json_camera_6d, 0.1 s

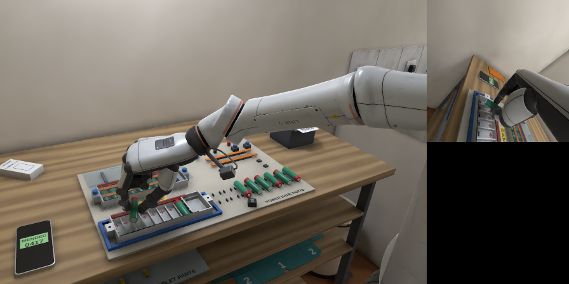R -173 140 749, -38 80 47, -91 -24 -33, 2, tips 21 50 176, 23 83 177, 9 64 89, -15 61 79, -31 60 72. Base. Camera 1360, 4 -89 -45
{"arm": {"position": [-0.173, 0.140, 0.749], "rotation": [0.154, 0.552, -0.820, -0.912, -0.240, -0.333], "gripper": 0.002, "thumb": [0.021, 0.050, 0.176], "index": [0.023, 0.083, 0.177], "middle": [0.009, 0.064, 0.089], "ring": [-0.015, 0.061, 0.079], "little": [-0.031, 0.060, 0.072]}, "base": [0.000, 0.000, 0.000]}

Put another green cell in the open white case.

{"arm": {"position": [-0.193, 0.147, 0.739], "rotation": [0.391, 0.525, -0.756, -0.823, -0.169, -0.542], "gripper": 0.000, "thumb": [0.022, 0.058, 0.174], "index": [0.023, 0.077, 0.175], "middle": [0.009, 0.064, 0.089], "ring": [-0.015, 0.062, 0.079], "little": [-0.031, 0.059, 0.073]}, "base": [0.000, 0.000, 0.000]}
